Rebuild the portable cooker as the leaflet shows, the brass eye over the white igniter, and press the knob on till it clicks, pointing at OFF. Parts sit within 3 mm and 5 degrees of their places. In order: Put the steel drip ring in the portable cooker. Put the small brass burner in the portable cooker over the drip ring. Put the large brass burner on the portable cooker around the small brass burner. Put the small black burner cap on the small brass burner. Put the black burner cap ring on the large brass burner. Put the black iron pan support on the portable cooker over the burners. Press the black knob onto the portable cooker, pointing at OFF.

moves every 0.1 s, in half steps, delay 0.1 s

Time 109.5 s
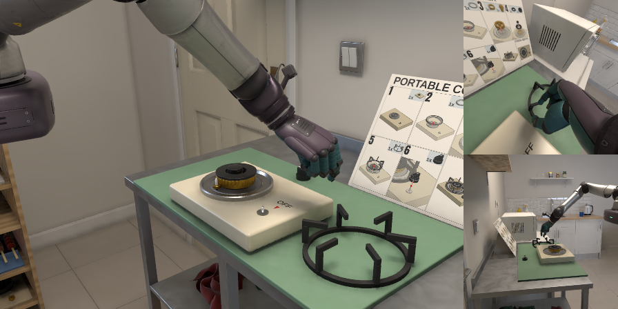C520 R539586447520594528579501439015t515525624i515567625m506543574r490540566l478539559e467489384

R581528433514536483500t500499500e502554491
R575530440511532483500e506556500
R564534452509526487500e508552506
R546536471506518490500e509550511
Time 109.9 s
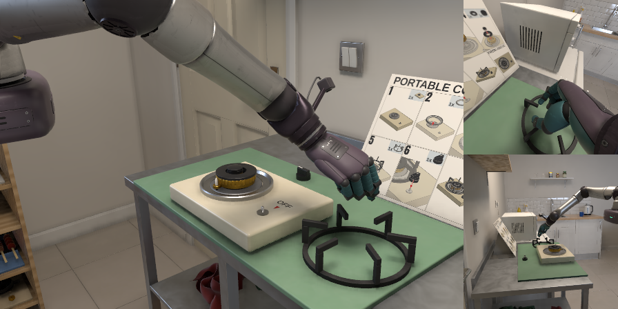C520 R554591435535589530564500423015t515525624i515568625m506543575r490540566l478539559e468499382

R529536485502512494500
R512524495
R503510500
hold
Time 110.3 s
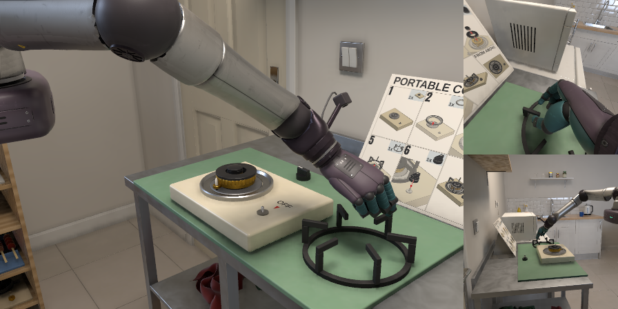C520 R560597432540587529558500419016t515525624i515568625m506543575r490540566l478539559e469506384

R497498500501500498500
hold
hold
R500506506
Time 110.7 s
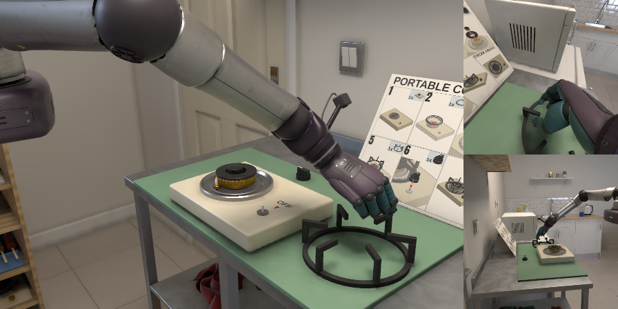C520 R560597432541587529558500419016t515525624i515568625m506543575r490540566l478539559e469507384

R503516508
R506524508
R506524505t500504500i500496500
R502520504
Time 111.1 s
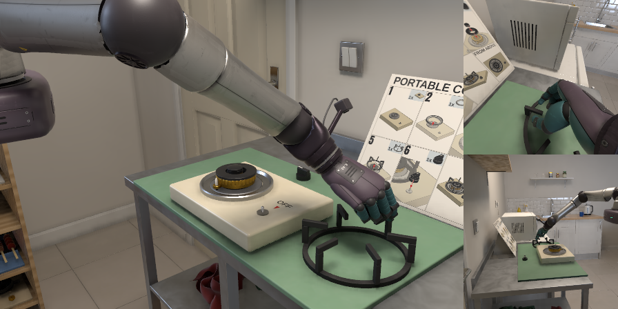C520 R561600433541587529558500419016t515525624i515568625m506543575r490540566l478539559e470509386

R500516503t500504500
R499510502t500504500i500496500
Ri500496500
Rt500503500i500496500
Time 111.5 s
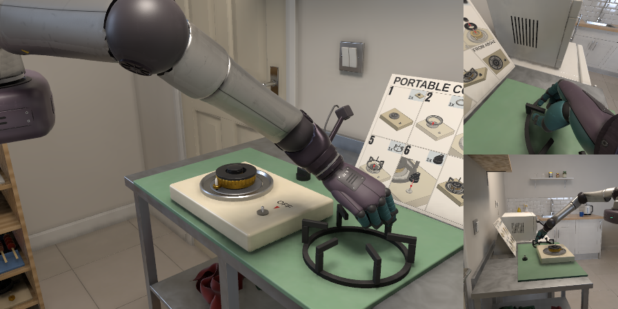C520 R562603433541587529558500419008t515530624i516563625m506543575r490540566l478539559e471511387

Rt500503500i500496500
Rt500503500i500496500
Rt500503500i501496500
Rt500504500i501495500
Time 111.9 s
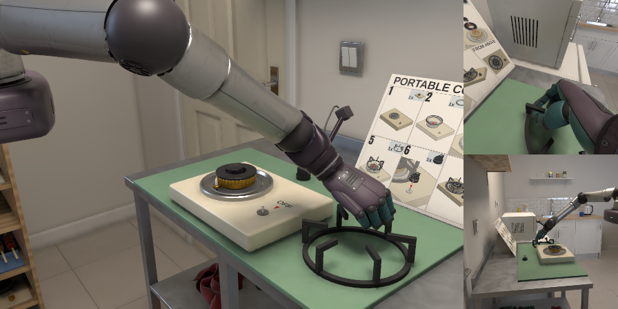C520 R562603433541587529558500419002t515534624i516558625m506543575r490540566l478539559e471511387

Ri501495500
Rt500504500i499500500
Rt500504499i500494498m500501499r500500499
Rt501515494i502484493m500500497r500500497l501501498
Rt503523490i505474488
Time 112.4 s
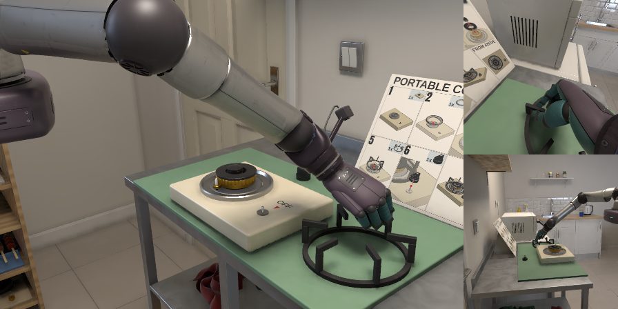C520 R562603433541587529558500419000t515537624i516556626m506544573r490540565l479539559e471511387

Rt503526488i506472486m500500497r500500497l501501497
Rm500500497r500500497
Rm500500497l500500498
Rm500500497r500500497l500500498
R497496503m500500497l500500498
Rm500500497r500501497l500501498
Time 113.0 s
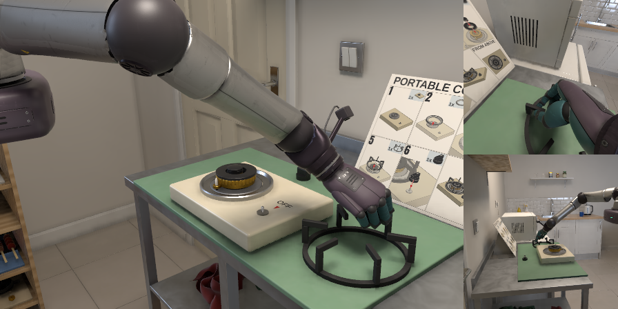C520 R562604433541587529558500419000t515538624i516555625m506544568r490540561l479540555e471511387

hold
R497496500m500500497r500501497l500501498
hold
hold
R494486498m500501498r500501499l500501499
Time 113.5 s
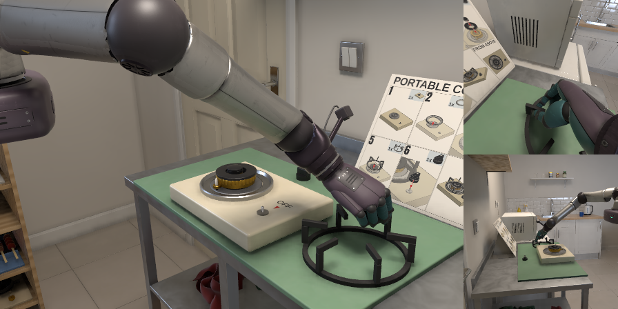C520 R562603434541587529558500419000t515538624i516555625m506544564r490541557l478541552e471511387

R491476495503500497500
R483456489504500493500
R475442484505500491500
R463426476508500491500
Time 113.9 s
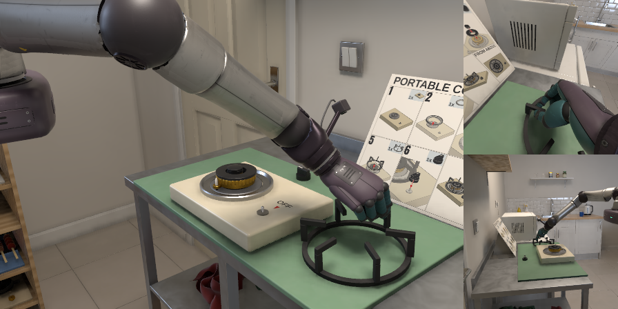C520 R560599432543585530558500419000t515538624i516555625m506545563r490542556l478542551e470509385

R454420468509500489500e454458434
R442420461509500487500e440464422
R434424454509500487500
R429432450509500487500
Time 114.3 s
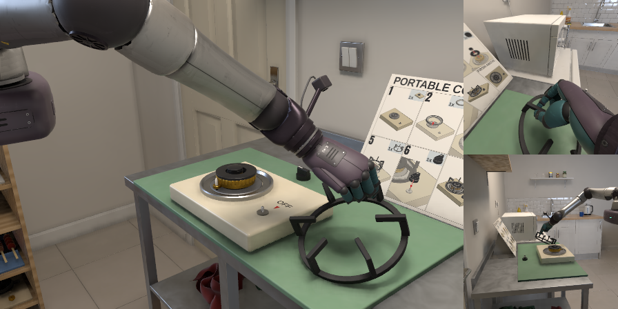C520 R552585426549580535558500418000t515538624i516555625m506545563r490542556l478542551e462501374

R427444450510498488500
R430456453510498488500e418484433
R435464455509500489500e423492442
R448462466505500491500e435486455
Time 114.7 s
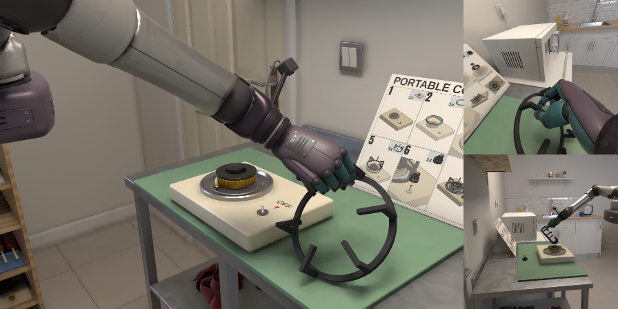C520 R540575418555574540558500419000t514538624i516554625m506545563r490542556l478542551e448495361

R463452476502500494500e453472475
R475442492
R482434503500498500500
R480428514500494500500t507525489r500501499
